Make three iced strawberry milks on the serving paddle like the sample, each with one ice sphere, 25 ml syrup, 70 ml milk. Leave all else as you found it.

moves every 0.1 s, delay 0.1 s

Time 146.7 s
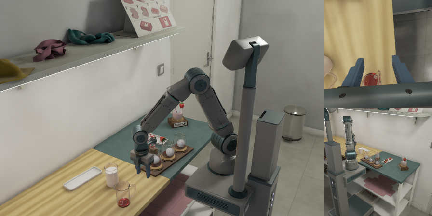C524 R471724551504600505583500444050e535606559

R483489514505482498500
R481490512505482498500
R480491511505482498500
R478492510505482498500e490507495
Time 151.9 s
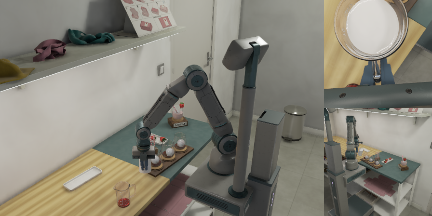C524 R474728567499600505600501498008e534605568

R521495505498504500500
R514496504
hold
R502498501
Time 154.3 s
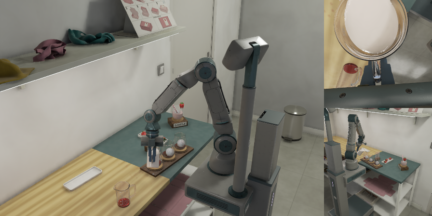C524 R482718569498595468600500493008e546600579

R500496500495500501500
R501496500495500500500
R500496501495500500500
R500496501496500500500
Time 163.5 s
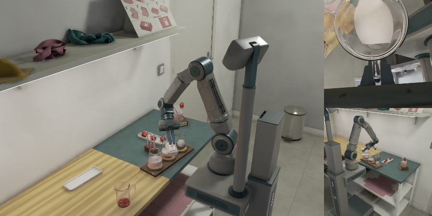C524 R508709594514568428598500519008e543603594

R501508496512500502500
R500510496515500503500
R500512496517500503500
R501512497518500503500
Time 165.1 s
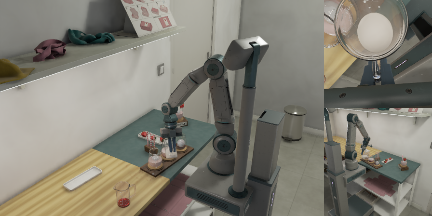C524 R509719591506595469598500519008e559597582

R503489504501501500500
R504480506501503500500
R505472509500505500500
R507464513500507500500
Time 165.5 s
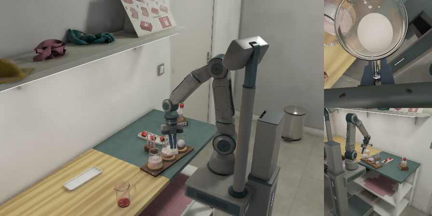C524 R510713593505595470599500517008e563597581

R509461517500509500500
R511467520500509500500
R511479522500507500500
R511497525500507500500
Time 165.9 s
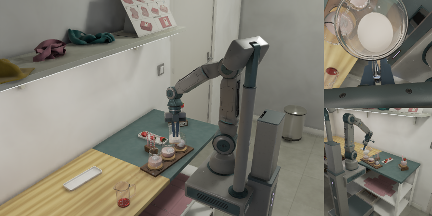C524 R513699601501595469600500505008e575596577

R512513525500507500500
R513525524500507500500
R511529521500506500500
R507521513496503500500
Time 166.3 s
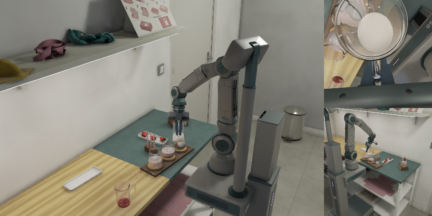C524 R518705611498595468600501495008e572596580

R502511505490501501500
R500505502486500501500
R500504502484500501500
R500501503483500502500
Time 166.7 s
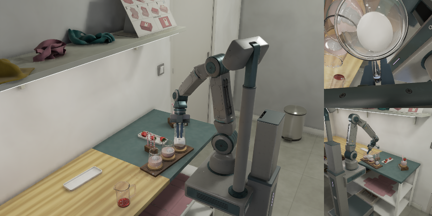C524 R519710613497589454600500493008e562597586

R500498503483500502500
R501496504485500502500
R501496504488500501500
R501496503492500501500
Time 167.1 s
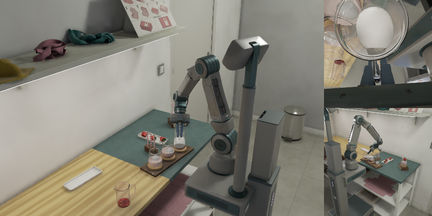C524 R519710615495576435600500493008e551601596

R500496501494500501500
R500496502494500500500
R500496503494500500500
R500496503494500501500
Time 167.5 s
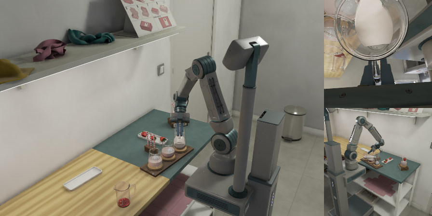C524 R519708615495569428600500493008e547603601

R501496502494500501500
R501496502494500500500
R500496503494500500500
R500495503495500501500
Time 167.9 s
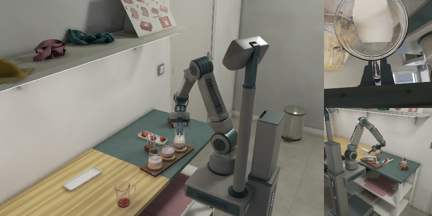C524 R519707616494563422600500493008e545605604

R501495503495500501500
R501495502495500501500
R500496502495500500500
R500496503495500500500
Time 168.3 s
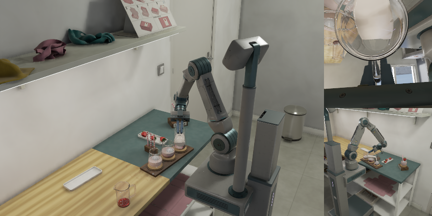C524 R520705618494557418600501492008e543607608

R501496503496500500500
R501496503496500501500
R500497502496500501500
R500497502496500500500
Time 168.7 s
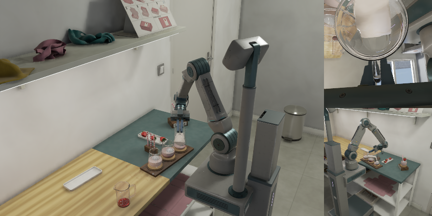C524 R520704619493551414600500492008e542609610

R501497502497500500500e503502507
R501497502497500500500e506501508
Re505502507
R500498501498500500500
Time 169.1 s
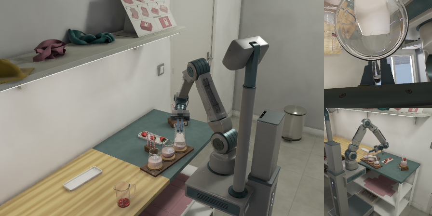C524 R520703619493547412600500492008e542610613

R500498501e504501505
Re504501504
hold
hold
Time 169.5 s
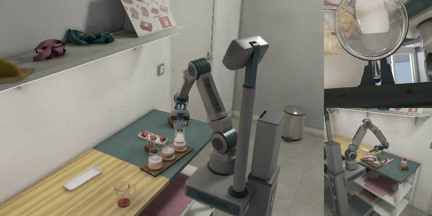C524 R520702620493546411600500492008e544610615

hold
hold
hold
hold
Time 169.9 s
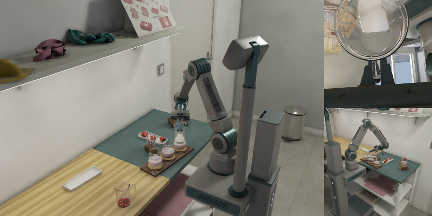C524 R520702620493546411600500492008e544610615

hold
R500501499502500500500
R500503497504500500500
R499506495508500499500
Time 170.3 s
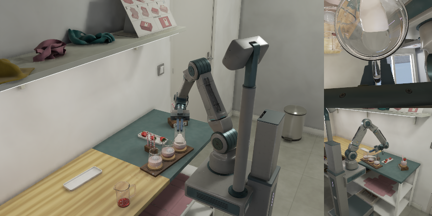C524 R520703620493548412600500492008e544610615

R499509493511500499500
R499511492515500499500
R500511492517500498500
R500510492518500498500
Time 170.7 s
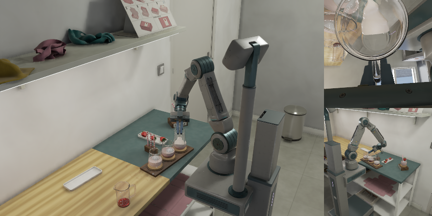C524 R519707617494562422600500493008e547606608

R499509493518500498500
R499507494518500498500
R499504496519500498500
R500501497519500499500
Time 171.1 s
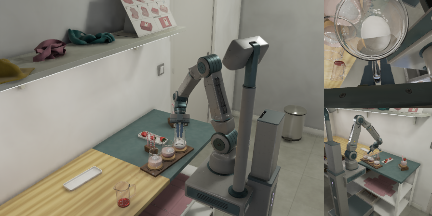C524 R519710614496580440600500493008e553601597

R500498498518500499500
R500496499515500498500
R500495500513500498500
R500496500510500499500
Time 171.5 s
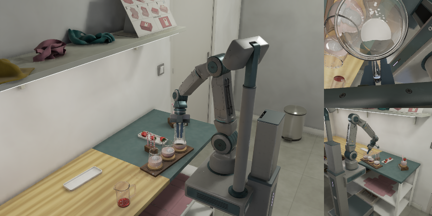C524 R519710613497592461600500493008e563597586

R500497500507500500500
hold
hold
hold
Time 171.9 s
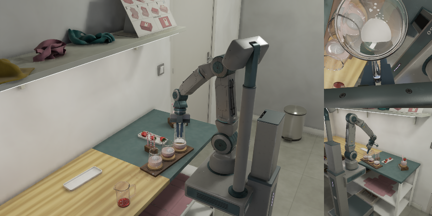C524 R519709613497595469600501493008e568596582

hold
R500494499
R498488498
R491483494501499499500
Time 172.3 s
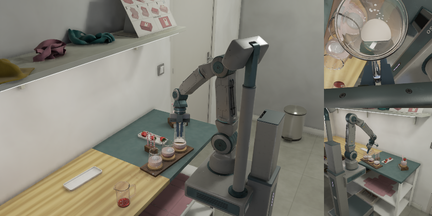C524 R519707613497595469600501493008e569596582

R483481489502499499500
R472481483504497500500
R464484477506496500500
R457489473508495500500
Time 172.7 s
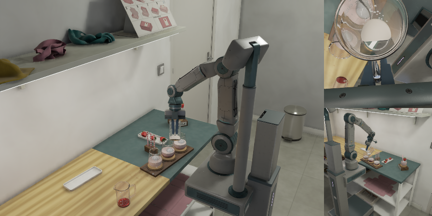C524 R511700607499596473600500496008e571596579

R454493472509494500500
R455496472510494500500
R454498472510494500500
R454501472510494501500
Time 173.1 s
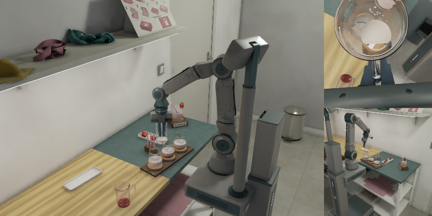C524 R492697595501599486600500504008e567596578

R453503472510494501500
R454505472509494501500
R454508472509493501500
R455513473510493502500
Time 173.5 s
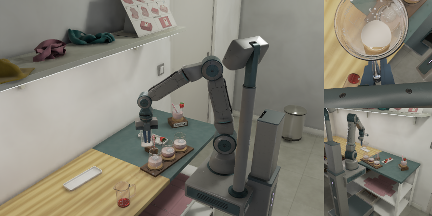C524 R473699582501600499599500513008e553598579

R456517474510494502500
R458522475510494502500e458517488
R460526476510494503500e458520484
R463532478510493503500e459522482
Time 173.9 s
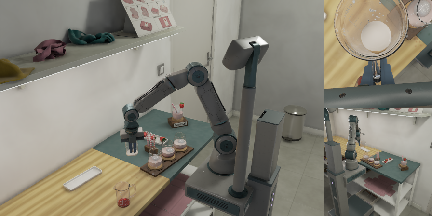C524 R455707571497599513597499523008e536604576

R466536481509493503500
R469541484509494503500
R471542485509494503500
R474542485508495502500
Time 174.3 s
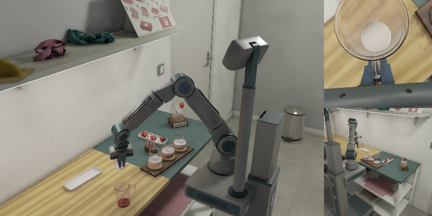C524 R442723562492596526595500531008e519614568

R477540488506497502500
R484536492
R490530496501499501500
R496521499
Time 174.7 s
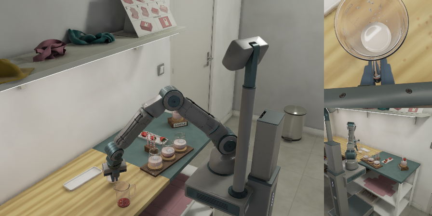C524 R434740557488594532594500535008e507626560

R499513500
R501506500
hold
hold
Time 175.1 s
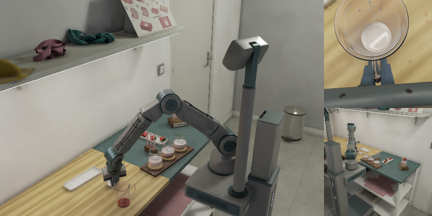C524 R433745556488594531593500536008e503630558

hold
R500499501500500500540
R500499500500500500540
R500500500500500500530
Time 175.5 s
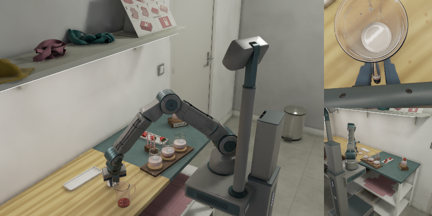C524 R433745557488594531593500536035e503630559

hold
R501495499
R502486496
R503472491
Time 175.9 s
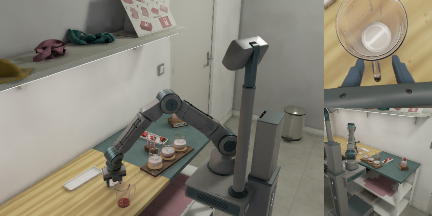C524 R433743556488594531593500536050e504630559

R505459488
R504450490500503500500
R503446497499506499500
R499455509497511498500
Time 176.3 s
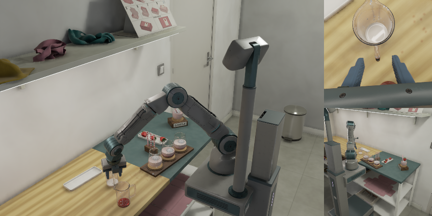C524 R435726552489594532594500533050e510623559

R494469524496515498500
R491485533495518498500
R492496534495519498500
R495501533495519498500
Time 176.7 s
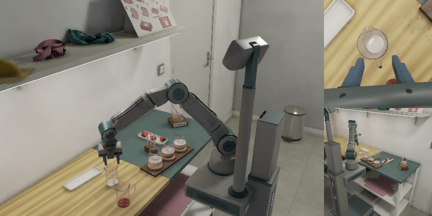C524 R432715562498596527599499512050e512620565

R498503532495518499500e492506513
R500503531495518499500
R503502531495519499500
R504501531495519500500
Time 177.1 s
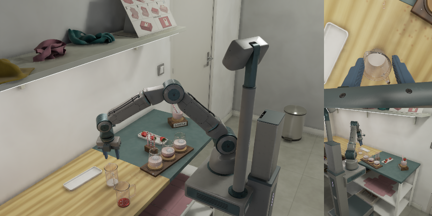C524 R431716575506598520599496486050e508623571

R505501531495519501500
R507501530494519501500
R508501530494518501500
R509500531495518501500
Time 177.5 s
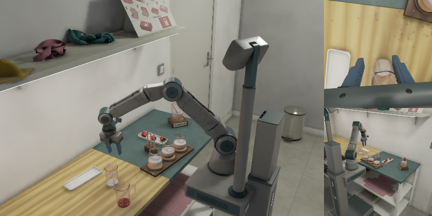C524 R433716588510599510591495459050e508623578

R509500530495519501500
R510500529495519502500
R510501529495519502500
R511500529496518502500
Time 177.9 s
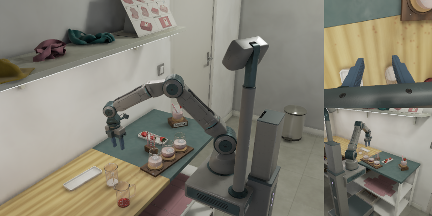C524 R436716600509600500577493437050e510622586

R511500529496518503500
R511500529496519503500
R511500529496519503500
R511500529496519504500
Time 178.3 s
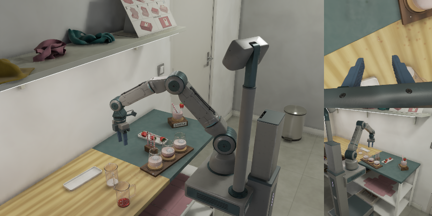C524 R440716612505600492558491419050e514620592

R511500529496519504500
R512500529497518504500
R511501529497518504500
R512501528497519504500
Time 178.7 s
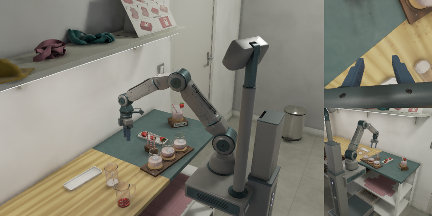C524 R444717625496599487535489407050e518618598

R513502528498519505500
R514503528498519505500
R515504528498519505500
R515504528499518505500e509496505
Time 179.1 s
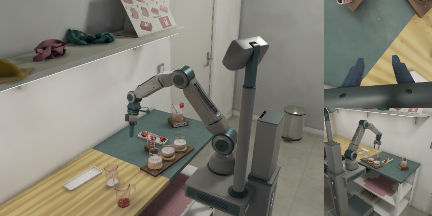C524 R450718636486598485509487401050e522616602

R516505527499518505500
R516506525499519505500
R518507526500519505500
R519507525500519505500
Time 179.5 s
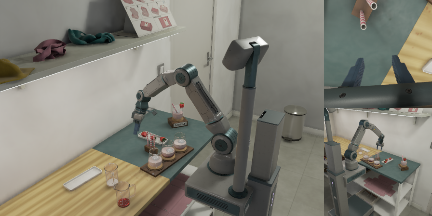C524 R456720648475596489483485403050e526615605

R519508524500519505500
R519509524501518505500
R520510523501518505500
R522510523501519504500
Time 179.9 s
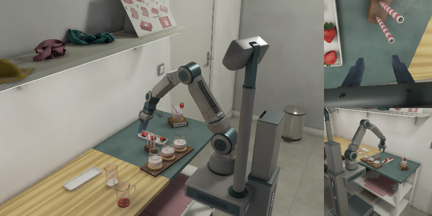C524 R464723658467594498459483410050e531613608

R524512524501519504500
R528515525502517504500
R535519527502516504500
R534519525502512503500
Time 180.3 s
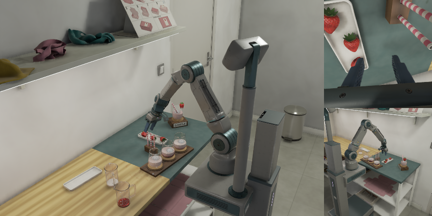C524 R474729669462592509438482424050e535613612

R527515518501506502500
R516509510500502500500
R508504504
R501501501500500500500
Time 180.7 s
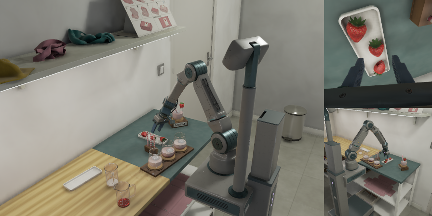C524 R484734676461591513432481429050e540614619

R500500500
hold
hold
R497506501
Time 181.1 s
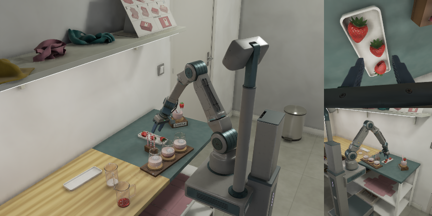C524 R484735676461591513432481429050e540614620

R494514503500499500500
R490524505
R488528505500499500500
R489525504501499500500
